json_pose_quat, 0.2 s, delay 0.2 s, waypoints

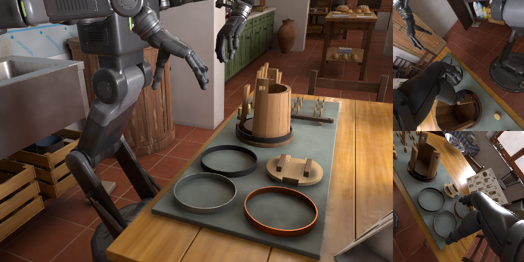R 370 -317 1092, 0 0 -100, 87 49 0, 96, tips 15 -12 123, 21 106 124, 4 106 125, -13 107 122, -28 104 102. L 359 82 1080, 3 5 -100, 25 97 5, 30, tips 15 -25 124, 24 -69 125, 6 -69 125, -9 -40 66, -22 -39 60. Base. Camera 729 -1010 1315, -38 83 -41, 91 40 -2
{"right": {"position": [0.370, -0.317, 1.092], "rotation": [0.002, -0.506, -0.863, -0.002], "gripper": 0.096, "thumb": [0.015, -0.012, 0.123], "index": [0.021, 0.106, 0.124], "middle": [0.004, 0.106, 0.125], "ring": [-0.013, 0.107, 0.122], "little": [-0.028, 0.104, 0.102]}, "left": {"position": [0.359, 0.082, 1.080], "rotation": [0.010, 0.126, 0.992, 0.025], "gripper": 0.030, "thumb": [0.015, -0.025, 0.124], "index": [0.024, -0.069, 0.125], "middle": [0.006, -0.069, 0.125], "ring": [-0.009, -0.040, 0.066], "little": [-0.022, -0.039, 0.060]}, "base": [0.000, 0.000, 0.000]}

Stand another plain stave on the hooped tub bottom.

{"right": {"rotation": [0.000, -0.510, -0.860, -0.002]}, "left": {"position": [0.375, 0.111, 1.076], "rotation": [0.007, 0.019, 0.999, 0.028], "gripper": 0.029, "ring": [-0.009, -0.039, 0.066]}, "base": [0.000, -0.001, 0.001]}
